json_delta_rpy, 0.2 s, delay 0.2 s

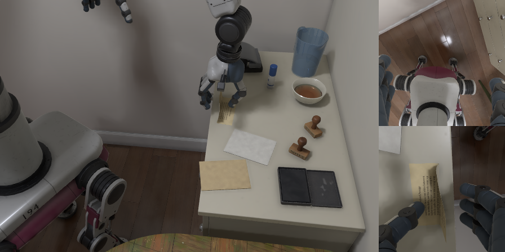R 465 -404 36, -5 8 -100, -47 88 10, 47, tips 0 -33 145, 23 32 147, 0 32 147, -23 32 147. L 460 -18 193, 0 0 -100, 0 -100 0, 126, tips 0 76 145, 23 -74 147, 0 -74 147, -23 -74 147. Camera -167 -784 694, 55 43 -72, 59 -80 -3

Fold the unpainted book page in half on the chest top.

{"right": {"position": {"x": 0.0, "y": 0.1, "z": -4.9}, "rotation": {"roll": 0.7, "pitch": -0.1, "yaw": -1.5}, "grip": 0.40}}
